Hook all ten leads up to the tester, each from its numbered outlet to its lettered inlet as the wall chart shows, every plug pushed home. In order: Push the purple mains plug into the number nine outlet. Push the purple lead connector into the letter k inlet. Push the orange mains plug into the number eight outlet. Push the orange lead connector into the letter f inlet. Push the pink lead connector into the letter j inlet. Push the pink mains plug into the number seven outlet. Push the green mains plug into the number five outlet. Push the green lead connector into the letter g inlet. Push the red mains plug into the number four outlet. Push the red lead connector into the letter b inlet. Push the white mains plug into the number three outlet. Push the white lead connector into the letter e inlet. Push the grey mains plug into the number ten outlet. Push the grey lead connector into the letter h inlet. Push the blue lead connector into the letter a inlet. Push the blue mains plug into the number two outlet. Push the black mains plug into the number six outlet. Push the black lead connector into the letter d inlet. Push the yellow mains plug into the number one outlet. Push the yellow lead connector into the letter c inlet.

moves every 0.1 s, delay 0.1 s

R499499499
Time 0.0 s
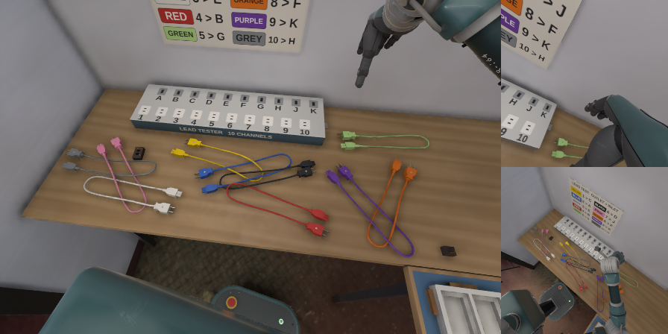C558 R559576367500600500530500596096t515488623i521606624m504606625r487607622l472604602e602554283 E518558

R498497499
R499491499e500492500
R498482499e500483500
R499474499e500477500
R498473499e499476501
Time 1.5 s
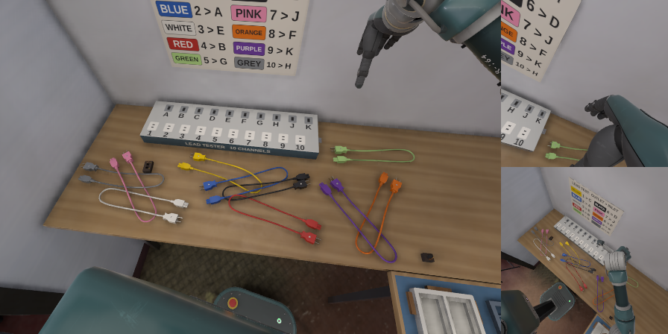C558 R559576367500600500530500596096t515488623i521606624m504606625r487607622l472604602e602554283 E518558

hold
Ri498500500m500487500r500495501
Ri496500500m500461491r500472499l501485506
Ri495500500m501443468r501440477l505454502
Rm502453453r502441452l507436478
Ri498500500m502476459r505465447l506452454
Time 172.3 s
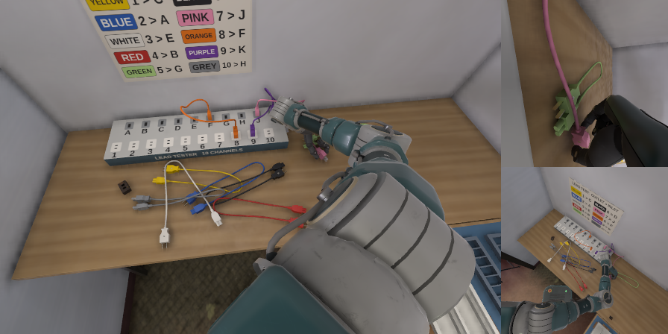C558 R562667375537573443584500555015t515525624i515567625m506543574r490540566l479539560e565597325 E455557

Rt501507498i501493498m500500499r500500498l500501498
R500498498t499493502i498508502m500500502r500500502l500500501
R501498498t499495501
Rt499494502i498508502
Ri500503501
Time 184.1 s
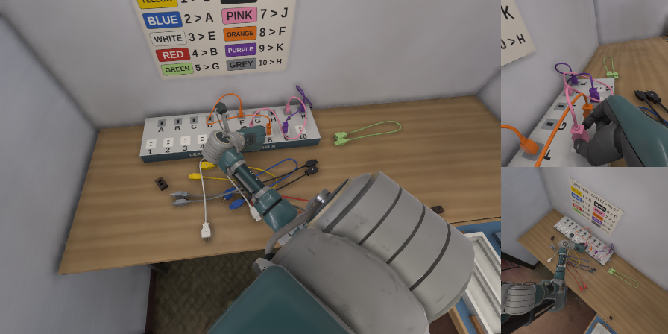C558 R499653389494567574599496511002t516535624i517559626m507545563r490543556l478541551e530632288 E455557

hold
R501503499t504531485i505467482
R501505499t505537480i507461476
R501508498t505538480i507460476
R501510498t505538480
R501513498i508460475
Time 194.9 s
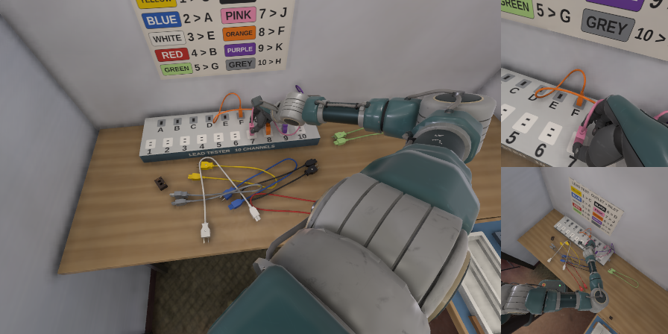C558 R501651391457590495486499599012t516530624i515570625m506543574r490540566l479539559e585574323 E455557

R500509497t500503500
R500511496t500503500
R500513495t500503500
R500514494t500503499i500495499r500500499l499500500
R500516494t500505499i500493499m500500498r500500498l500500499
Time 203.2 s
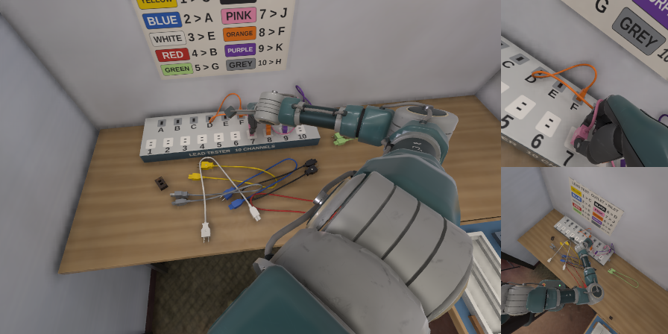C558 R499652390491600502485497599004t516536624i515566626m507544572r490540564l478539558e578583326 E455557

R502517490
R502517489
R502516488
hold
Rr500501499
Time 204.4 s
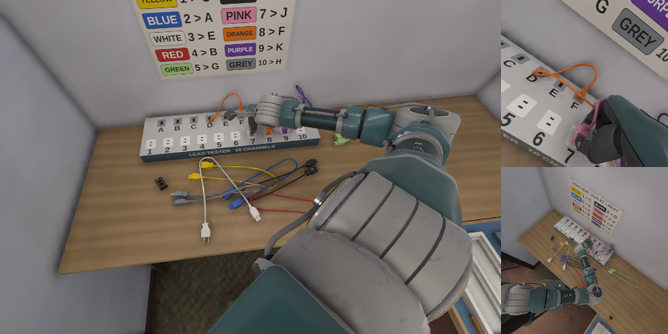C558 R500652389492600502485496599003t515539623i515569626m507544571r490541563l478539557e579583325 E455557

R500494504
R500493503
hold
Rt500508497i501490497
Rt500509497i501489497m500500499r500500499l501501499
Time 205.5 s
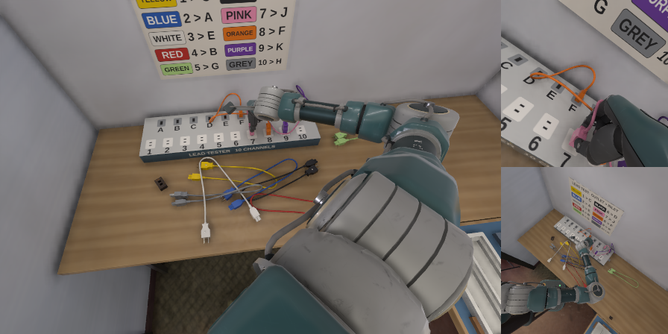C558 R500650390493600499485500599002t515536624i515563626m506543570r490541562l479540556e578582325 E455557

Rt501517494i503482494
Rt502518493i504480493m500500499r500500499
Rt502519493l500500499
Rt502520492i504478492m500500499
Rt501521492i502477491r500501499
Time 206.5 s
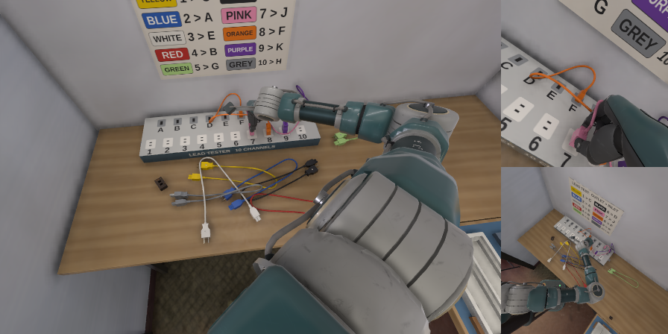C558 R500651390493600499485500599002t515536624i515563626m506544567r490542560l478540554e578582326 E455557

Rt499492500i499502500r500497504
Rt499492500i499503500m500500505r500498504l500500502
Rm500500502
Rt500498500i500501500m500500502l500500502
Rr500501501
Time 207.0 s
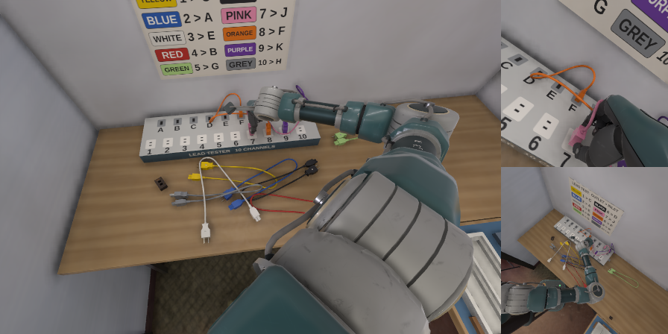C558 R500650390493600499485500599012t515528624i515566625m507543573r490540565l478540557e578582326 E455557

hold
Rt500501500
Ri500499500l501499501
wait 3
R499499499t500502500i500496500
R499498500t500504500i500494500
Ri500496500
Rt500504500i500500499
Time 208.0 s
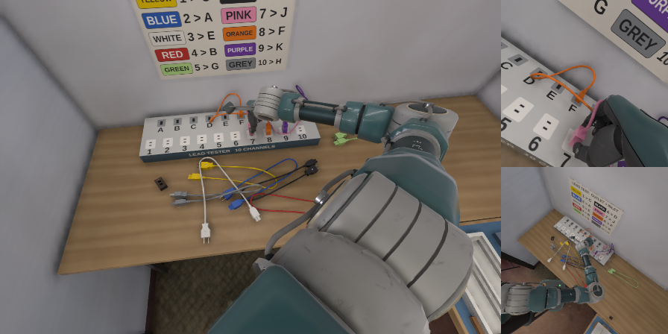C558 R499650390493600499485500599009t515530624i515564626m507543574r490541566l479539559e577582326 E455557

R500499498t500503500i500501499
Rt500504500
Rt501506498i502491498
Rt502520492i504475491m500500497r500500498l500500498
Rt504533483i507463482r500500497
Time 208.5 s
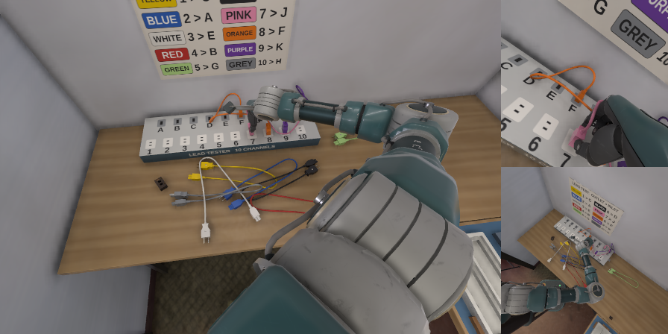C558 R500650390493600499485500599004t515534624i515564625m507543574r490541566l479539559e578582326 E455557

Rt505537480i508461478m500500497l501500497
Ri508462479m500500497r500500497
Rm500500497r500500497l501501497
R499497498m500500497
Rt505536480i508461478m500500497r500500497l500500498
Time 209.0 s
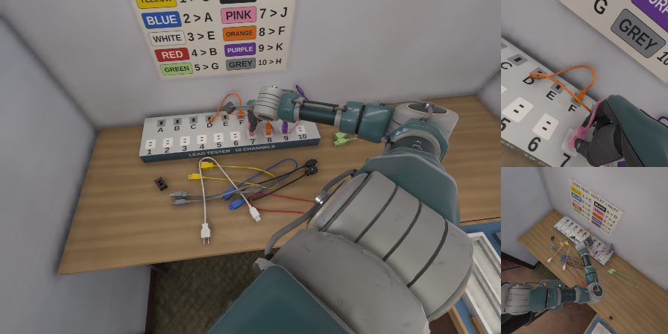C558 R500650390493600499485500599001t515536623i516561625m507544570r490540562l479539556e577582326 E455557

R499497498m500500497l500500498
Rt505537480m500500497r500501497l500500498
hold
Rm500500497r500501498l500501498
hold
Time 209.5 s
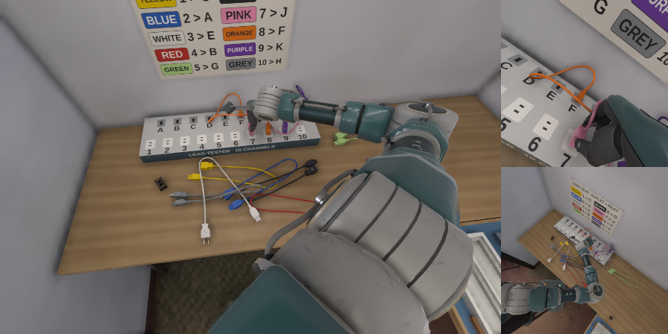C558 R499650390493600499485500599001t515536623i516562625m507544565r490541558l479540553e577582325 E455557

R500498497m500501498r499501498
R500500497
R501502496
R501504495
R501507495
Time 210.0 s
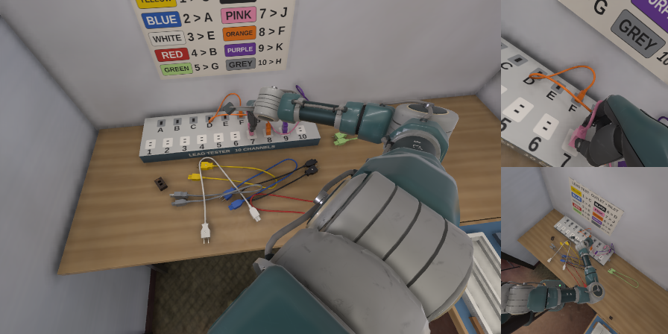C558 R499651390492600500485499599002t515536623i515562625m507545563r490542556l478541551e578582325 E455557

R502510494
R502513493
R503516492
R503518491
R503520490
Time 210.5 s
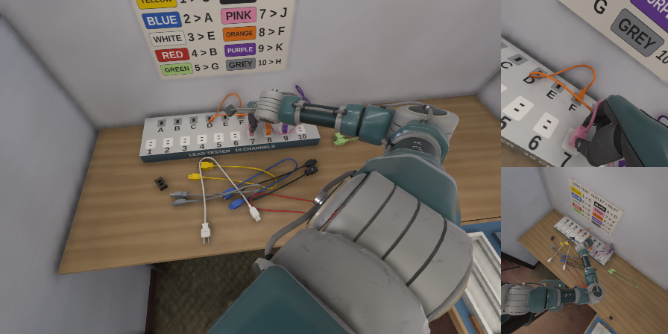C558 R500652390492600502485497599002t515537623i515562625m507545563r490542556l478541551e578583325 E455557

R503522489
R503521488
R503520487
R503520487
R503520487
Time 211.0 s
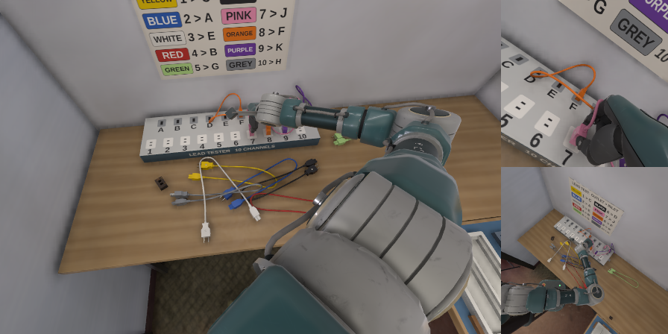C558 R500652390491600503485495599000t515540622i515566625m507545563r490542556l478541551e579583325 E455557

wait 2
Rt505530482r500501500l500501500
hold
R503520489
R503522490
R503523491
R503525491
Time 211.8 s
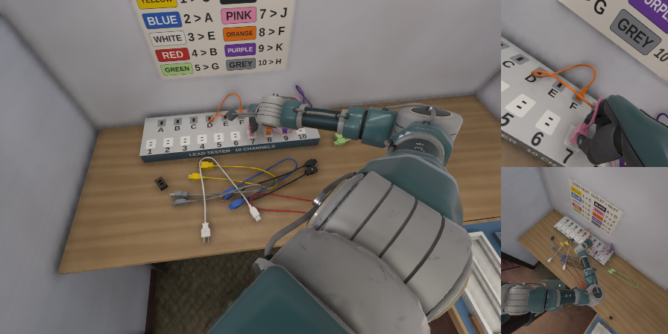C558 R500652389491599504485495599000t515542622i515568625m507545563r490543556l478542551e579583325 E455557

R503526492
R502523493
R502524493
hold
hold
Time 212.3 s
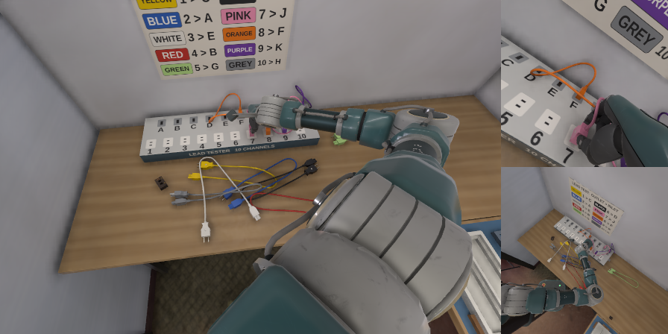C558 R500653390491599504485495599000t514542622i515567625m507545563r490543556l478542551e578584326 E455557

hold
R501516495497500499500t505527486i508459482m500500501
R501508497499500500500t503509496i504476493m499499505r500500503l500499501
R500501500499500500500t501488502i501497500m499499506r500497506l500499504
R499496501t500482502i500507500m500499505r500498505l501498505
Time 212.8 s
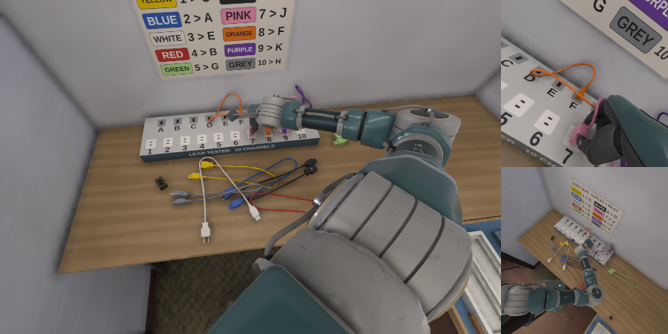C558 R500653390490599505485494599000t515540622i515565625m507544564r490543557l478542551e579583325 E455557

R498496500t500481501i500509500m500500503r500499503
R499496499t500487501i499510500m500500502r500500502
Rt500496500m500500502r500500502l500500502
Ri500504500m500500505r500500502
Rr500500502l500500502
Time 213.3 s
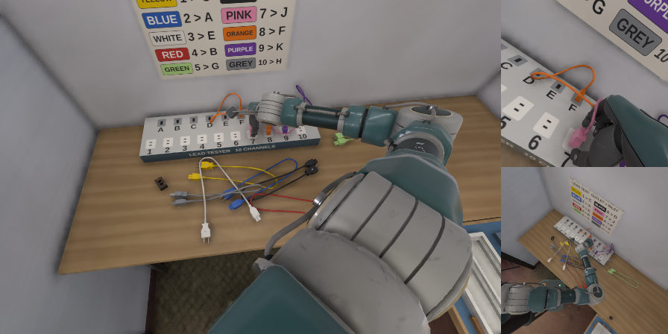C558 R500652390490599503485495599024t515520624i515574625m506543570r490540563l479540556e579582324 E455557

Ri500501500r500500502l500500502
R501498499t500495500i500505500r500500502
R507490497498500499500t500494500i500507500
R513481493495500499500
R513479485489500498500i500505500l501499501
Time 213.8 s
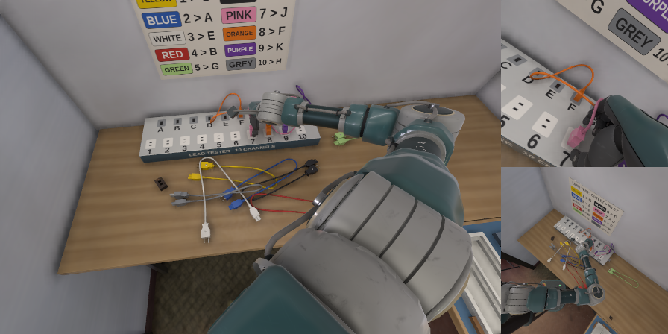C558 R502651390491600502485497599028t515517624i515579625m506543574r490541566l478540559e580580325 E455557

R510483477482500498500i500502500
R508487472477500497500
R507489471475500496500i500497500
R507489470474500496500i500496500
R506486469475499497500
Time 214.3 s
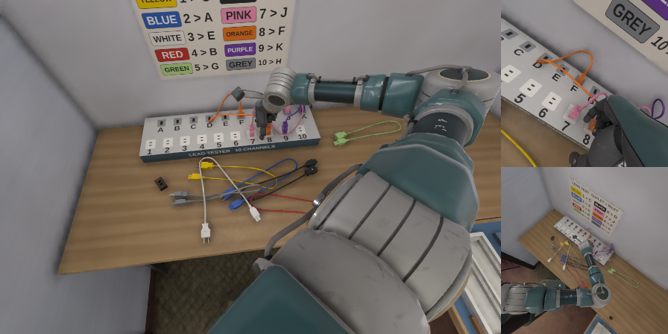C558 R507642378495596472486527595033t515515624i515582625m506543574r490541566l479539560e582565328 E455557

R506481468478499498500
R506475467483500498500
R505467464488500498500
R504461461493499498500e496415500
R505456458496499499500e495413490
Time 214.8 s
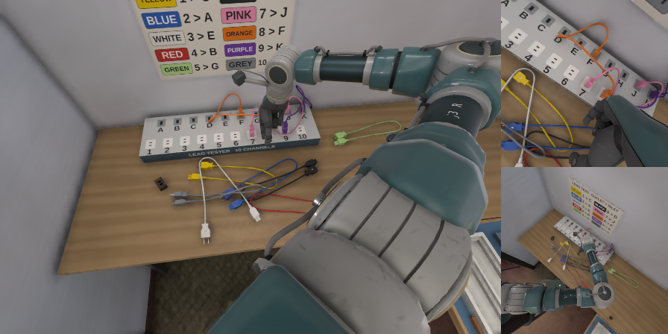C558 R510631361499581442488558581031t515515624i515579625m506543574r490541566l479539560e583551329 E455557

R506453458e497424479
R506452458
R506452458
R506452458
R505456461
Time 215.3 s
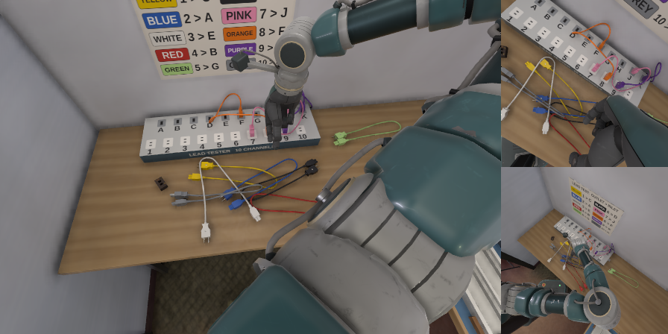C558 R513607341500580440488560579031t515515624i515579625m506543574r490541566l479539560e582513318 E455557

R503472474
R501489489
hold
R499500500
hold
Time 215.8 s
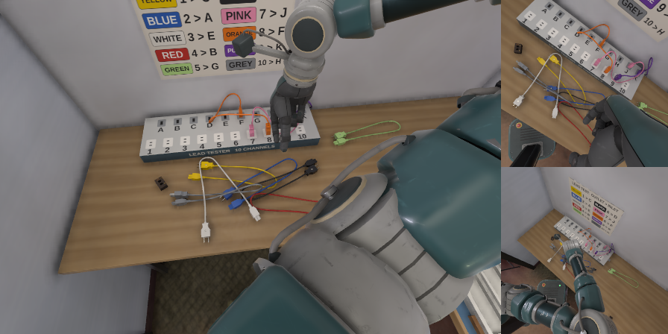C558 R515595331500580439488560579031t515515624i515579625m506543574r490541566l479539560e585504308 E455557

B500496500
B499489500
B498480500
B497472500
B497465500
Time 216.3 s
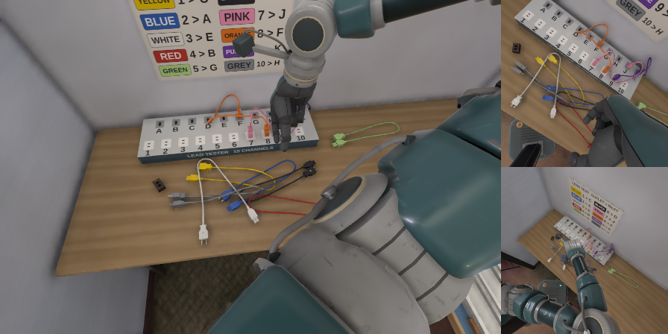C558 R516595331500579439488560579031t515515624i515579625m506543574r490541566l479539560e586504308 E455557

R500500499 B496460500
B496456500
B495454500
B495453501
B495454501
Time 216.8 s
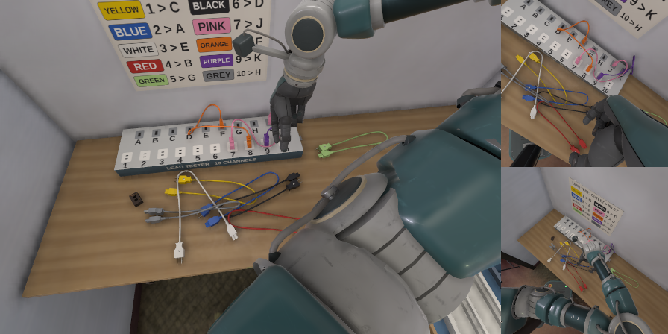C558 R515595331500579439488560579031t515515624i515579625m506543574r490541566l479539560e585504308 E455557

B496455500
B496459500
B497464500
B497471500
B498478500
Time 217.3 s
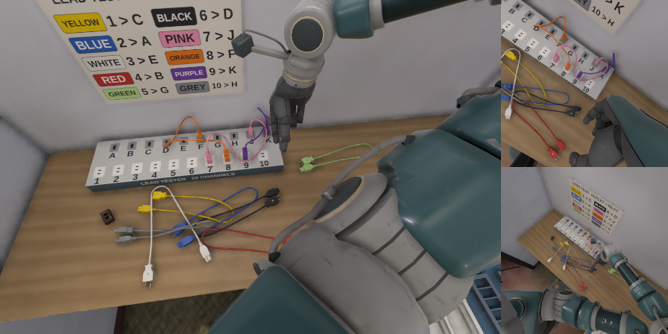C558 R515595331500579439488560579031t515515624i515579625m506543574r490541566l479539560e584504307 E455557

B498486500
B499493500
hold
hold
hold
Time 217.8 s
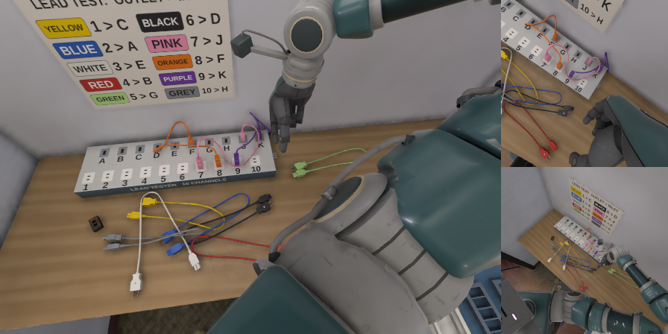C558 R514595331500579439488560579031t515515624i515579625m506543574r490541566l479539560e584504307 E455557

hold
hold
hold
hold
hold
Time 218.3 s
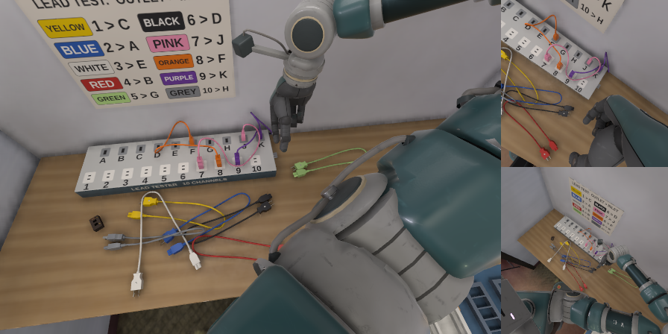C558 R515595331500579439488560579031t515515624i515579625m506543574r490541566l479539560e585504307 E455557

R515514507505498508500e510499484
R532529515510495516500e521504470
R543535516513495520500
R543534513513496520500
R536536518512497518500
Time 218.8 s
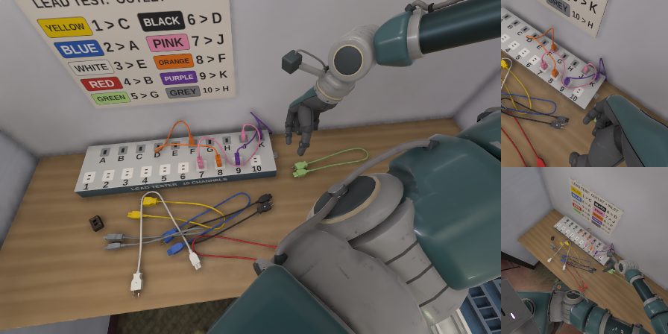C558 R527606337485585449471546584031t515515624i515579625m506543574r490541566l479539560e592506298 E455557

R530540524510498516500
R525545530507498513500
R522546533506499512500
R521544532506499511500
R521542529506499511500
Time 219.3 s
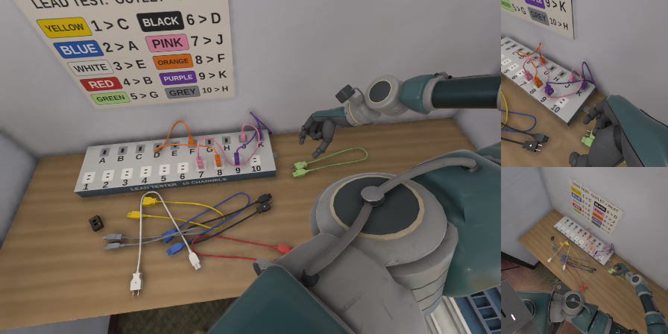C558 R540628352463584460459524588031t515515624i515579625m506543574r490541566l479539560e605531294 E455557

R522540525505500512500
R523539523505500512500
R522535520505500511500
R515524513504500508500
R508514507502501505500
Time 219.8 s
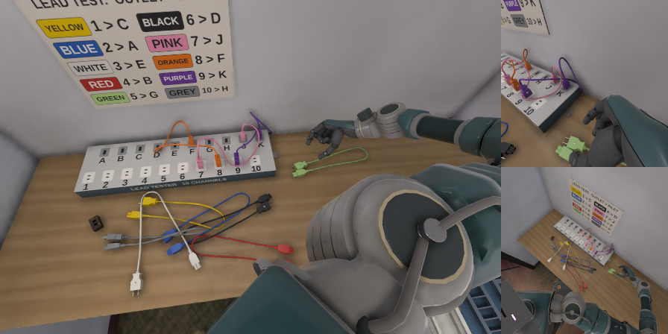C558 R551648365446577466455508589031t515515624i515579625m506543574r490541566l479539560e605560296 E455557

R505509504501501503500
R505507505502500502500e495521501
R506504506503499503500e493542485
R506508505501500503500e486564476
R506513503500501503500e483555484
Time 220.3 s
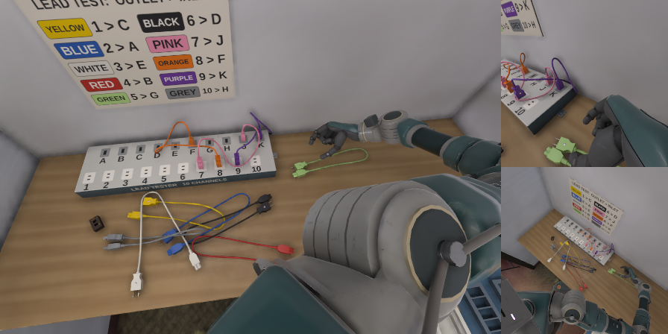C558 R554652368441574468454502589031t515515624i515579625m506543574r490541566l479539560e603574294 E455557

R504512503500501503500e486531499
R504509505
R505509505501501502500
R503505503
R501502500500500501500
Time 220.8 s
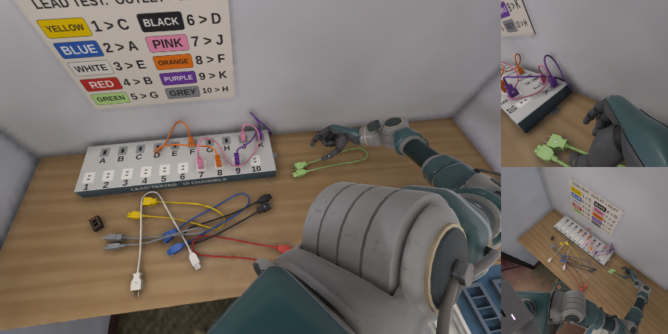C558 R557658371437571469456500590031t515515624i515579625m506543574r490541566l479539560e598590290 E455557

hold
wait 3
R499500500
R498500500
hold
hold
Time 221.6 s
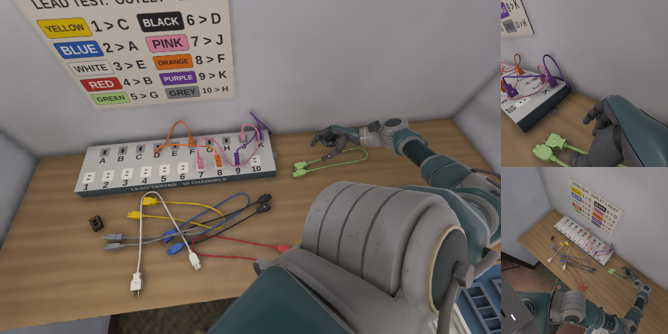C558 R557658371437571469456500590031t515515624i515579625m506543574r490541566l479539560e597591291 E455557

hold
R490507494501501500500t500504500i500495500e494513494
R481515490e491520488
R476519487500502500500t500504500i500495500e490521488
R478518488t500504500i500496500e490519489
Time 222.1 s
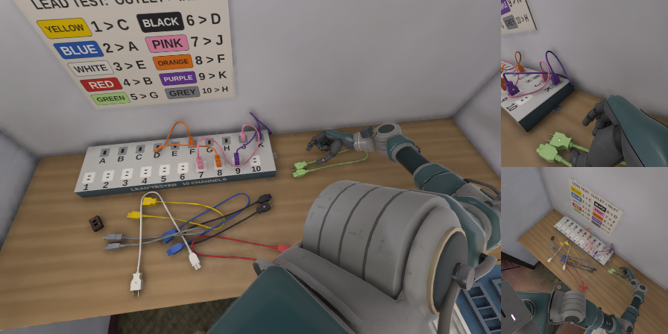C558 R552663368436571470457500590026t515518624i515575625m506543574r490541566l479539560e595595288 E455557

R482517489500501500500i500496500e489519491
R488514492t500503500i500496500e489517493
R493508495t500503500i500496500
Rt500503500i500496500
Rt499503500i500496500
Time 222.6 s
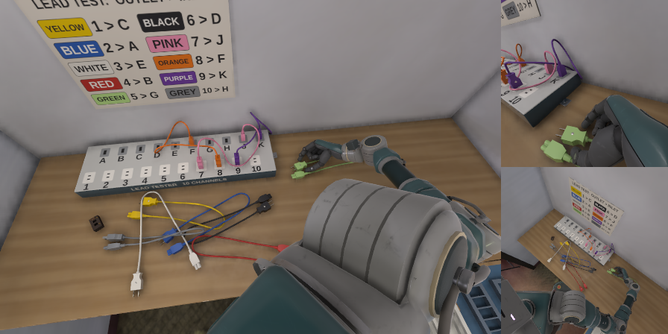C558 R546669365436571470458500591019t516522624i515570625m506543574r490541566l479539560e591603283 E455557

Rt499503500i500496500
Rt499504500i500496500
Rt499504500i500496500
Rt499504500i500495500
Rt498504500i500495500
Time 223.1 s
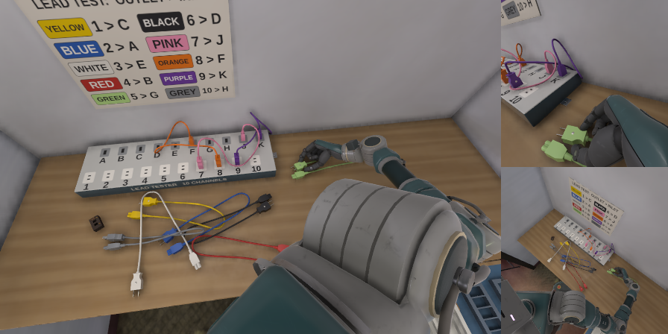C558 R546669364436571470458500591013t516526624i515564625m506543574r490541566l479539560e591603283 E455557

Rt498505500i500495500
Ri500495500
Rt499505500i501495500
Rt499505499i501495499
Rt500516495i503485494m500500497r500500498l500501498
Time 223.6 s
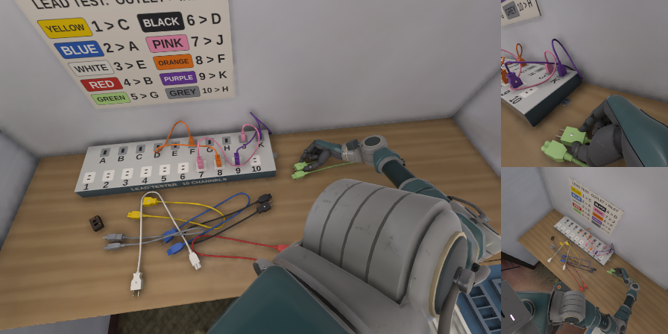C558 R546669365436571470458500591007t517529625i516559626m506543574r490541566l479539560e591603284 E455557

Rt501526490i504476488r500500497l501500497
Rt502529488i505474487m500500497
R499500500t500520493i502481492m500500497r500500497l501500497
Rt499512497i500489496m500500497r500500497
Rm500500497l500500497
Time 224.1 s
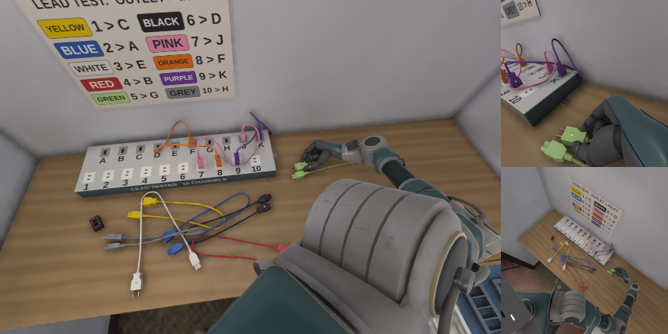C558 R546669365436571470458500591004t517531624i516557625m506543570r490540562l479539556e591603283 E455557

R499497499t500516495i503485494m500500497r500500497l500500498
R499484498t500519493i503481492m500500497l500500498
R500468497501499498500t501518494i503483493m500500497r500501497l500501498
R501455494503496495500t501512497i502488496m500500497r500501497l500501498
R501448490504494492500t501513496i502487495m500500497
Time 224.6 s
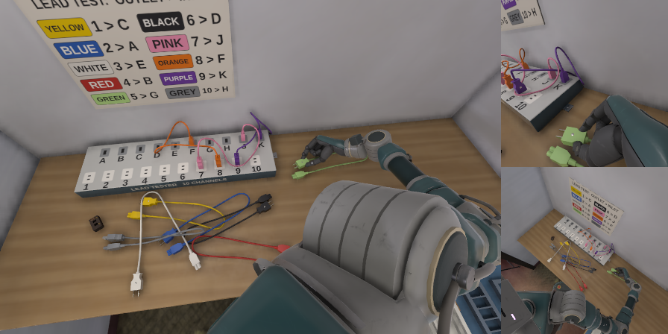C558 R546661364438572470457500590005t516531624i516558625m507544566r490541558l479540553e594600281 E455557

R501443487505492490500t502516495i503484494m500501498r500501498l500501499
R502440486506491489500t502520493i504482492m500501498l500501499
R502439485507490488500t502522492i504479491r499501499
R502439484508490488500t502525491i503476489r499502499l500501499
R502439484508490488500t503527489i502474487
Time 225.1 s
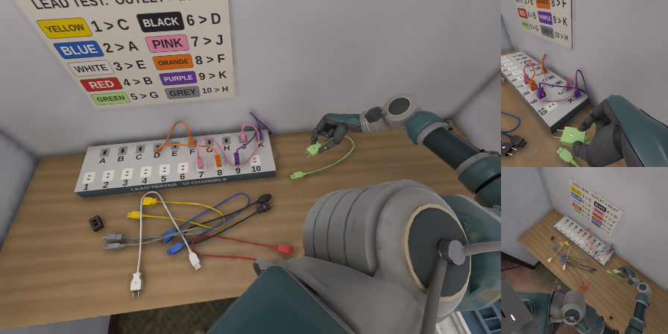C558 R549632358458586472444500583005t516531624i517557625m507545563r490542556l478541551e606579276 E455557

R502439484508490489500e507476489
R502439485508490489500e505481490
R503439485509490489500e504483491
R503440484509490489500e504484492
R503440484509490490500e503487495
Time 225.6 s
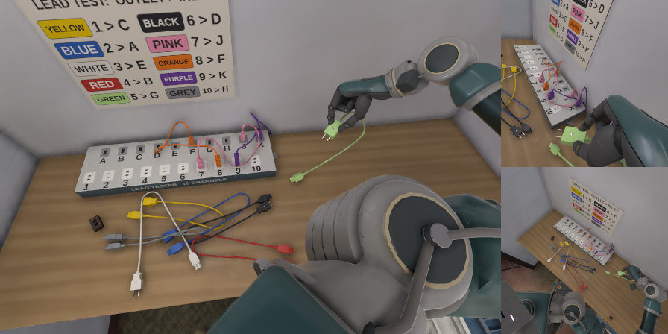C558 R552600351480596481430500572004t516532624i517558625m507545563r490543556l478542550e610565269 E455557

R502440484510490490500e502487499
R502444485510491491500t505526489e501489502
R501464490506494494500
hold
hold
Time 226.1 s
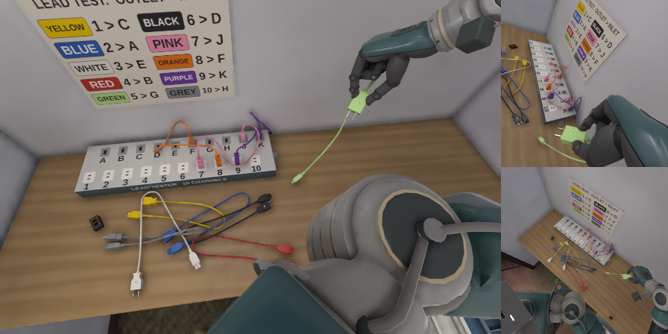C558 R554575345496600495421500561004t518532624i517558625m507545563r490543556l478542550e611559268 E455557

hold
hold
hold
R497500500
hold
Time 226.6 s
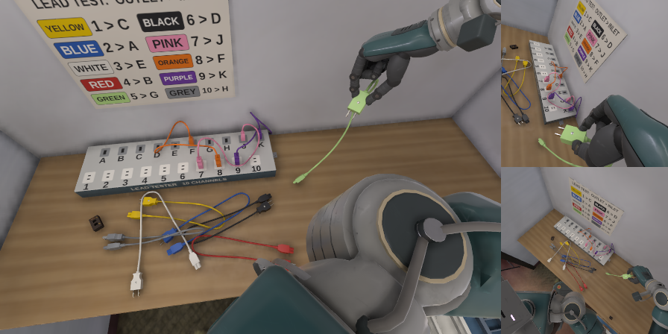C558 R554575345496600494421500561004t518532624i517558625m507545563r490543556l478542550e611559268 E455557

hold
hold
hold
B501502500
B503508500
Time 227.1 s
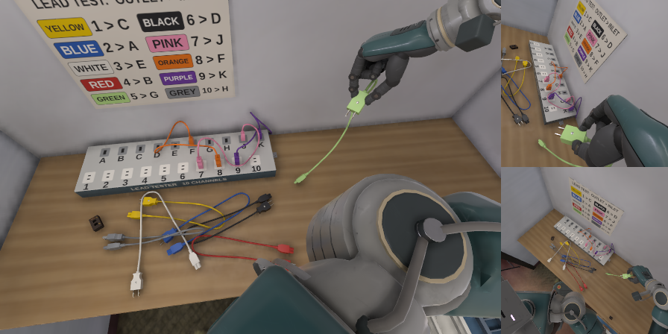C558 R554575345495600494421500561004t518532624i517558625m507545563r490543556l478542550e611559269 E455557

B506518500
B510529500
B513538500
Rt501519493i502480491 B517546501
Rt501511497i501488495 B519553501
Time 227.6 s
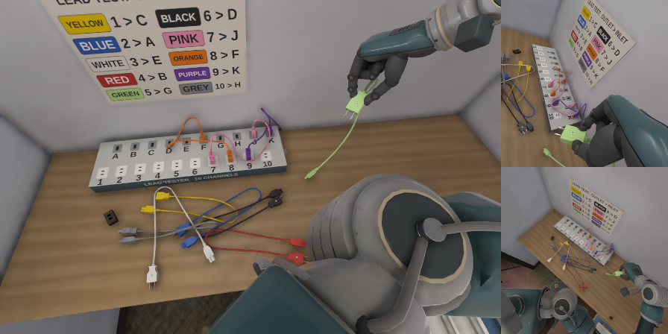C558 R553575344495600494421500561004t518532624i517558625m507545563r490543556l478542550e613559269 E455557

B521559501
Ri502489496 B522563500
Rt500512497 B523566500
B524567500
B524566501
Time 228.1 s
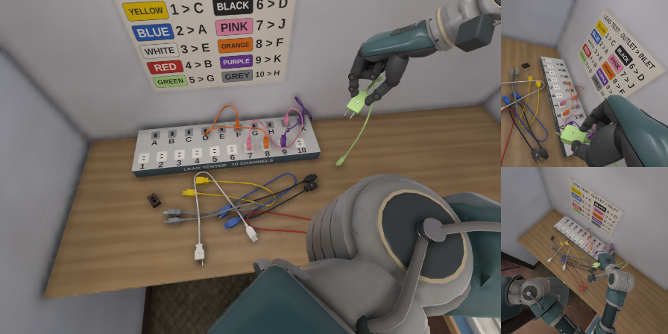C558 R553575345495600494421500561006t518530624i516558625m507545563r490543556l478542550e615559270 E455557

B523564501
B521561501
R499500500 B520556500
B518549500
B515542500
